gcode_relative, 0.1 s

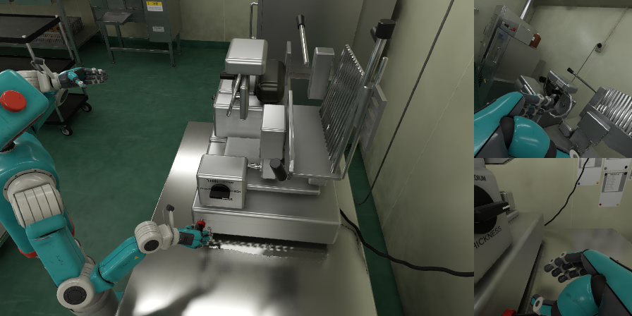R 352 -311 153, 72 38 -58, 45 -89 -2, 28, tips 10 13 81, 16 48 82, 3 54 83, -9 54 81, -18 48 72. L 279 52 487, 48 -87 -7, -88 -48 -1, 63, tips 10 8 81, 14 -69 82, 3 -70 83, -8 -70 80, -19 -69 68. Camera 101 -779 900, 46 58 -67, 78 -62 0

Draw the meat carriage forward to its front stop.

T1 G91 G1 X12.1 Y-9.7 Z17.3 A-0.2 B-0.6 C-0.8 S40.9
T1 M100 (middle) -0.1 -1.1 -0.5
T1 M100 (ring) 0.5 -1.0 -0.2
T2 G91 G1 X1.6 Y-0.1 Z-0.3
